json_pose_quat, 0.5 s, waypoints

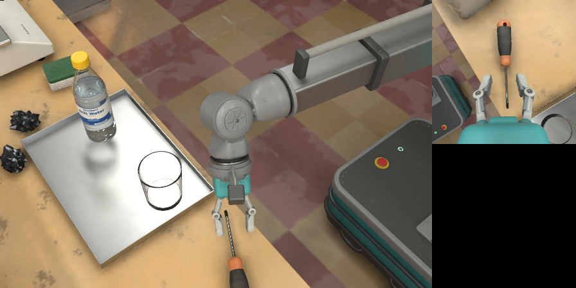R 84 810 76, -50 28 -82, 49 87 0, 39. Camera -197 1062 801, 48 -37 -79, -60 -80 0
{"arm": {"position": [0.084, 0.810, 0.076], "rotation": [0.291, -0.240, -0.923, -0.076], "gripper": 0.039}}

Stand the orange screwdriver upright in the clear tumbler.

{"arm": {"position": [0.084, 0.810, 0.056], "rotation": [0.290, -0.240, -0.924, -0.075]}}
